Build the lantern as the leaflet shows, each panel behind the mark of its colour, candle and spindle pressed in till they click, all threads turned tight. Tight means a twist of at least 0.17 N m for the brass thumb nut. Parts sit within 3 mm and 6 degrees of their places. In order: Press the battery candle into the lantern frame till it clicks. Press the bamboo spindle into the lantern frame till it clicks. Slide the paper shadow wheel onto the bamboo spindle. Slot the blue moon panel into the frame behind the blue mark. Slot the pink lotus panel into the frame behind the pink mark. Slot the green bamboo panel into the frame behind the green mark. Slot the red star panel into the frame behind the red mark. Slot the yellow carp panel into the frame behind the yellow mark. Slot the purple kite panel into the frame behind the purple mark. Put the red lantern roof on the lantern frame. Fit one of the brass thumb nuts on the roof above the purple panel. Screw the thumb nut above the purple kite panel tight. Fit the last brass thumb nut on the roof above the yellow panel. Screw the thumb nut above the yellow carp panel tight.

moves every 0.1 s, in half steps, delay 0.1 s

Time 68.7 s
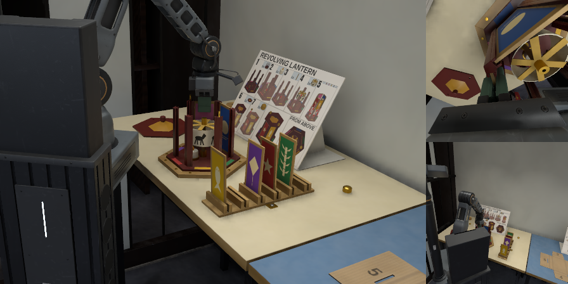C522 R493629632500600499500499400011e440522598

hold
R498498500
hold
R500482500
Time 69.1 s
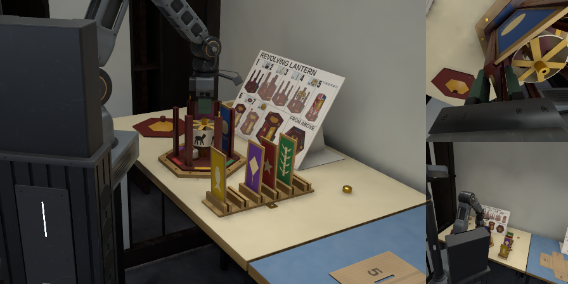C522 R493629632500600499500499400030e440522598

R500454500
R507428493500510500500
R520414476500526500500
R539426455500534500500
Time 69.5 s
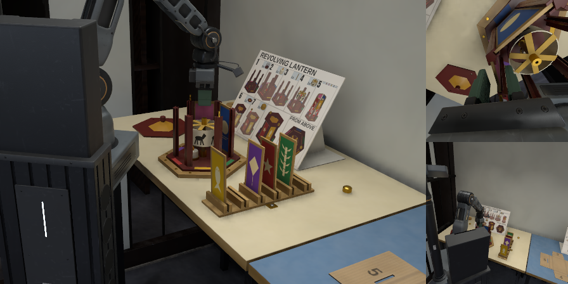C522 R494618631500600499495499400030e434519593

R557456433500536500500
R571480420500534500500
R576492415500532500500
R574496416500532500500
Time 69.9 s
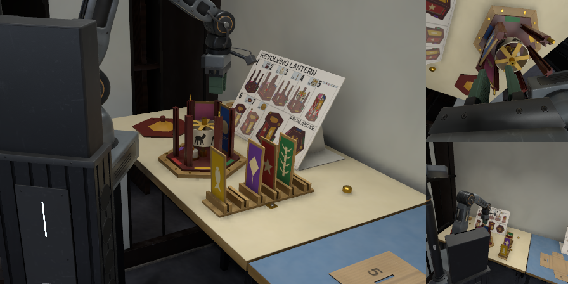C522 R508609614500600500466500406030e437520589

R574498416500532500500
R576496413500532500500
R576496413498532500500
R574496414498532498500
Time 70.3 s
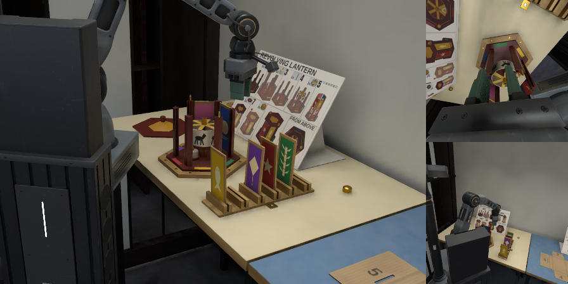C522 R524608595499600500445500417030e447523585

R574498416500530498500
R576498413500532500500
R576500413500532500500
R568516423500532498500
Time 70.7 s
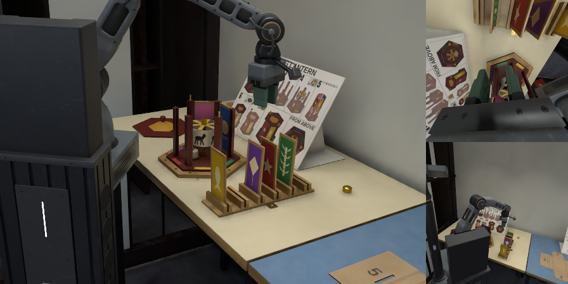C522 R539607577499600501427500432030e459530579

R552540440498534498500
R534552462498530500500
R517546483500520498500
R505530495500510498500
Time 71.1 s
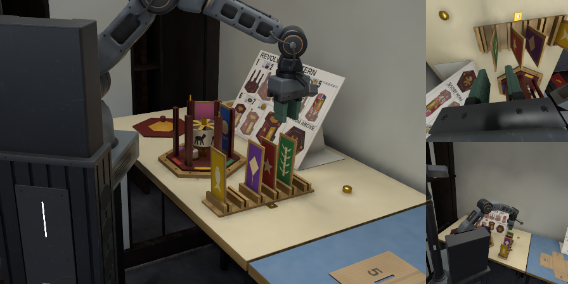C522 R547616567500600500414500449030e467536576

hold
hold
R500500502
hold
hold
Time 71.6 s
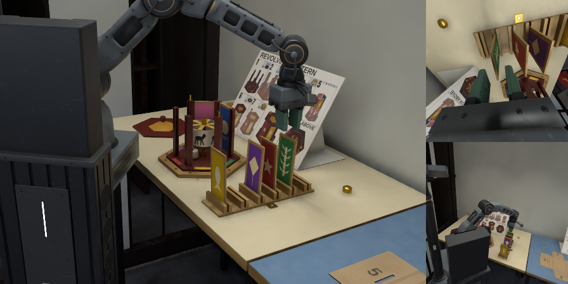C522 R547618567500600500414500450030e468537576

R498526498
R497550496500502500500
R498556498
R500548500
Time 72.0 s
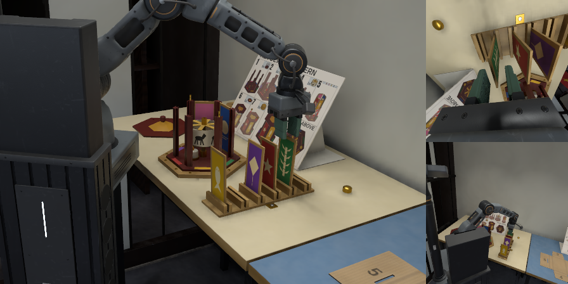C522 R547627567500600500413500450030e470539575

R500536500
R500526500
R500514500
hold
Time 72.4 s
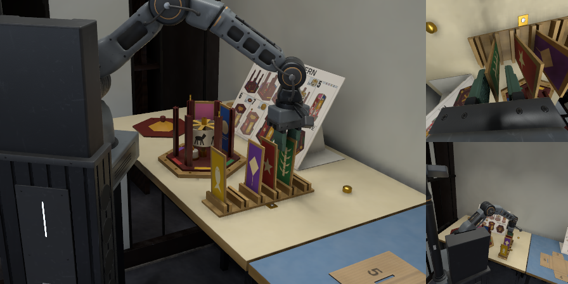C522 R547632567500600500413500450030e472541575

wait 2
R500498500500500500470
hold
R500500500
hold
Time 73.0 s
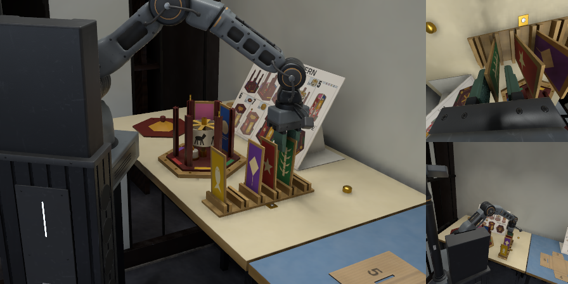C522 R547632567500600500413500450015e472541575

hold
hold
hold
hold
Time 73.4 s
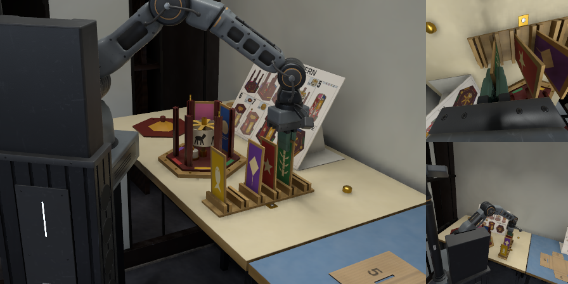C522 R547632567500600500413500450003e472541575

R500484500
R500454500
R497424505500502500500
R494402511500504500500
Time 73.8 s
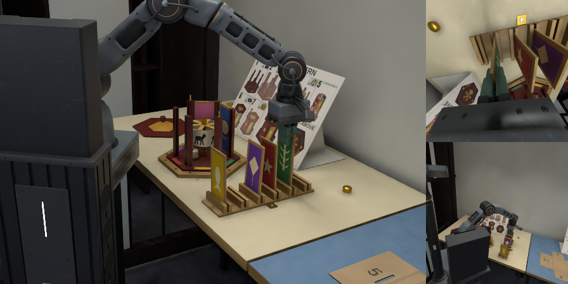C522 R546623567500600500413500451003e469538575

R488398526500514500500
R482404546500526500500
R471420564500536502500
R461434578502544502500
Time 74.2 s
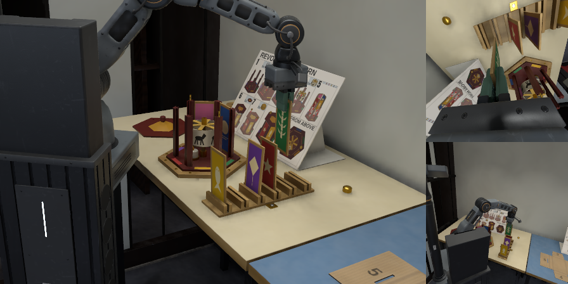C522 R543603576501600500406500467003e460531580

R452442582502550500500
R441442578500554500500
R433444569500554502500
R425444560502554502500
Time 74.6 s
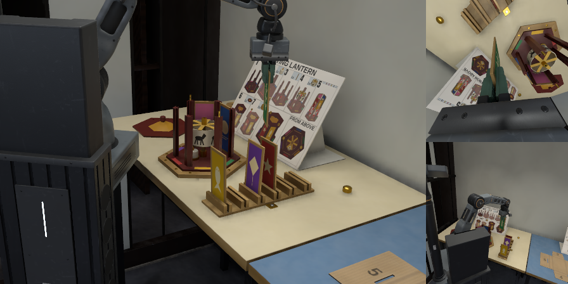C522 R529589595501600500400501510003e448523585

R418446551502554502500
R410446542500554502500
R418472533500546502500
R439518523500534502500
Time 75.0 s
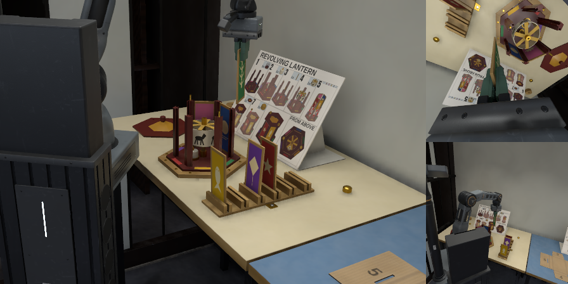C522 R513580603501600500409501542003e431518585

R464546513500522502500
R487544504
R496526501
R500512500
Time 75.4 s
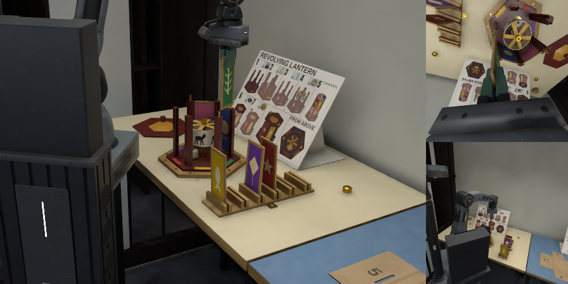C522 R509588605500600500414500550003e429517585

hold
hold
R500506498
R500512498
R502514498
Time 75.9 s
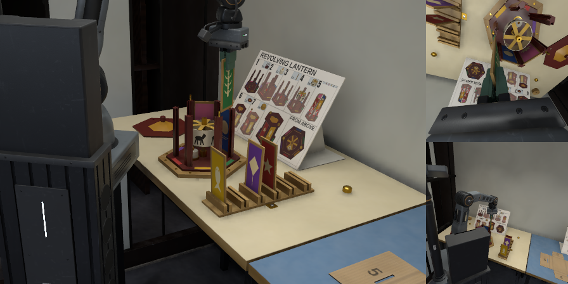C522 R508590604500600500413500550003e429517585

R502512498
R500510500
R500508500
R500506500
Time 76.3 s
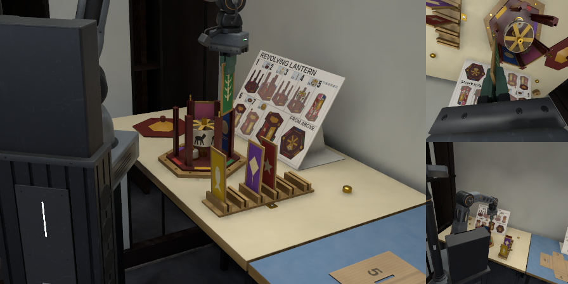C522 R509592604500600500413500550003e430518585

hold
R500500500
hold
R500504500
R500526500
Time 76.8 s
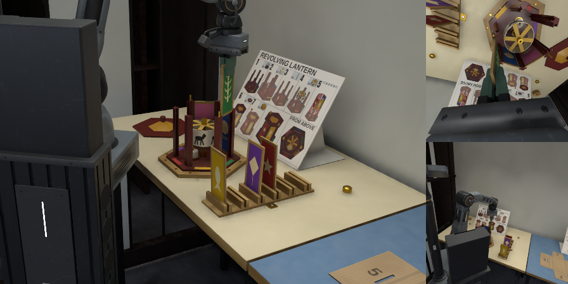C522 R509593604500600500413500550003e430518585

R500550500
R502566502
R502572502
R502574500
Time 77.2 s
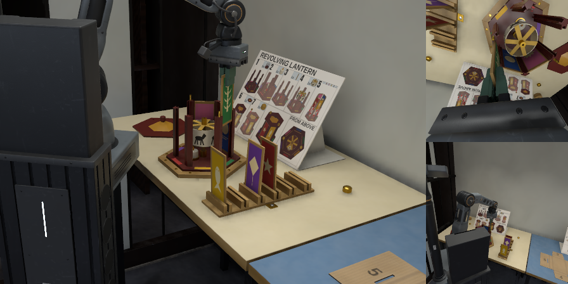C522 R509604604500600500413500550003e435519586

R502574500
R502574500498500498500
R502572500
R502560500
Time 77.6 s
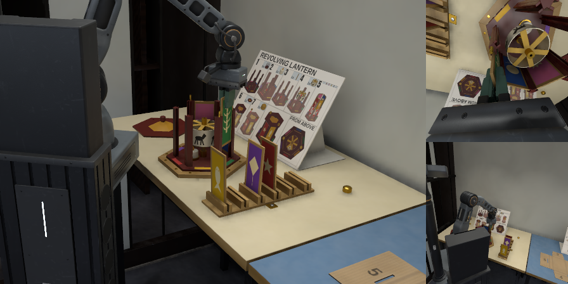C522 R509620604500600500413500550003e442521588

R502544502
R502530502
R502520502
hold
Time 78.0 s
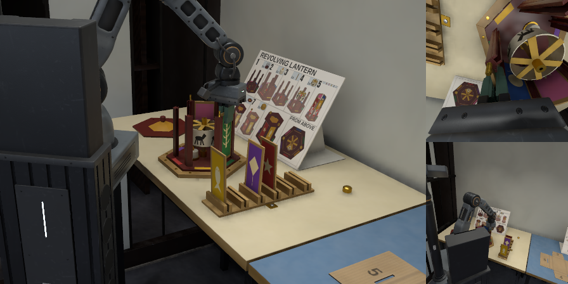C522 R508628604500600500413500550003e446523589

hold
hold
R502500500500500500527
hold
hold
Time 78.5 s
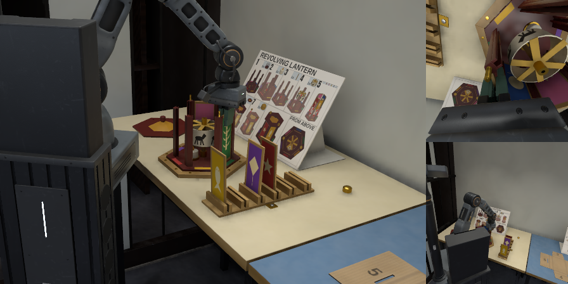C522 R509629604500600500413500549011e446523589

hold
hold
hold
hold
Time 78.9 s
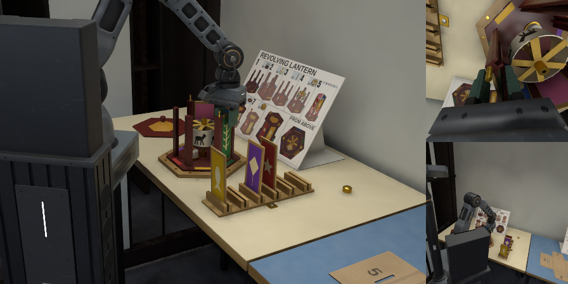C522 R509629604500600500413500550030e447523589

R500500502
R500486502
R500462500
R503434493500496500500
R511418482500488500500
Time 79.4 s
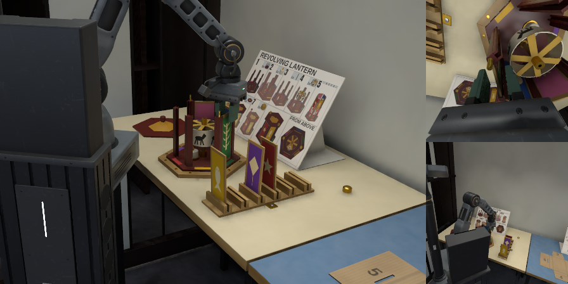C522 R509622604500600500413500549030e442521588

R524424463500474500500
R540448440500458500500
R552472424498446500500
R556486415498442500500
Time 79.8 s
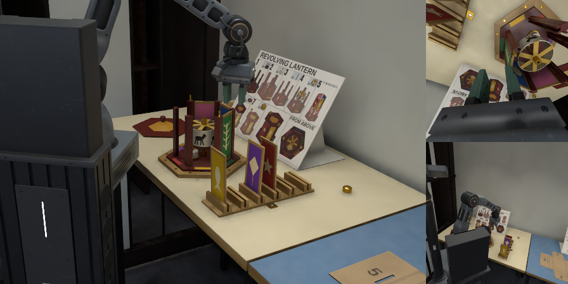C522 R516610592500600500403500522030e441521584

R558490415500440500500
R558492415500440500500
R558496415500440498500
R556502415500440498500
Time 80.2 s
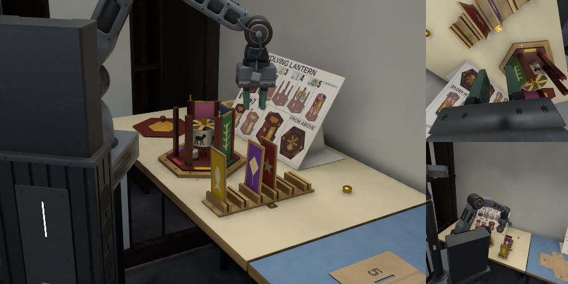C522 R529608574500600500402500479030e450525579

R548516427498446500500
R535540447498460500500
R521548470500478498500
R510540488500490498500
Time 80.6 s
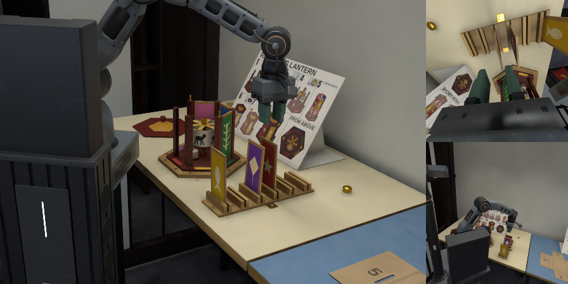C522 R536614561500600500413500451030e459530574

R502524498
R500510502
hold
hold
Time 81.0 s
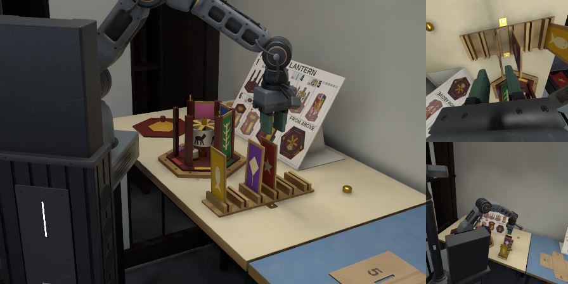C522 R537618561500600500414500449030e461531574

R496526499500502500500
R493550497
R496556499
R500546500
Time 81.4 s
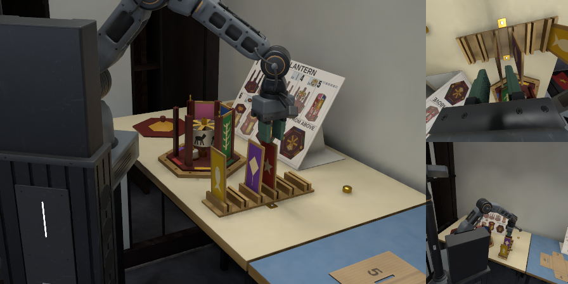C522 R536626561500600500413500450030e463533573

R500538500
R500526500
R500514500
R500504500
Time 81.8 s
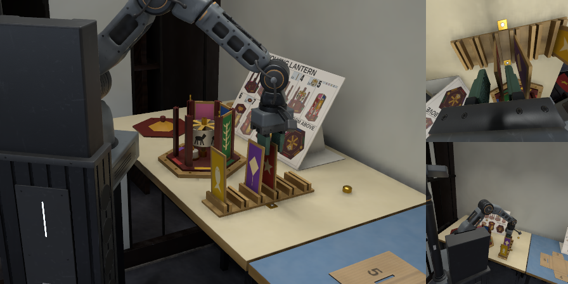C522 R536632561500600500413500450030e466535573

hold
hold
R500498500500500500470
hold
R500500500
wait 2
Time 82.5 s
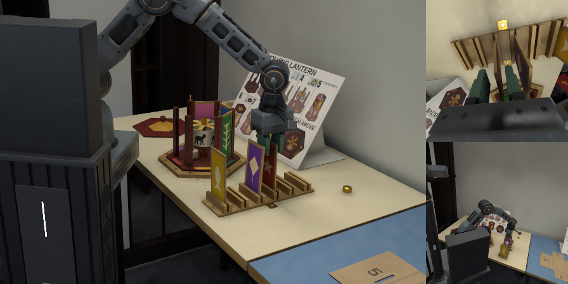C522 R536632561500600500413500450019e466535573

hold
hold
hold
hold
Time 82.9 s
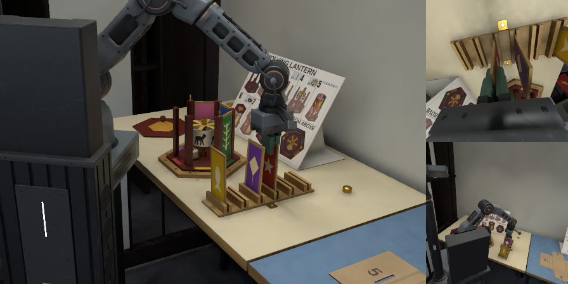C522 R536632561500600500413500450003e466535573

hold
R500482500
R500454500
R500422500
R498402500
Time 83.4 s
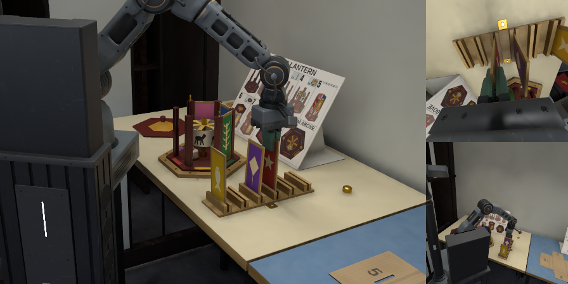C522 R536623561501600500413500450003e462532573

R494390503
R489386508
R476392516
R462398527
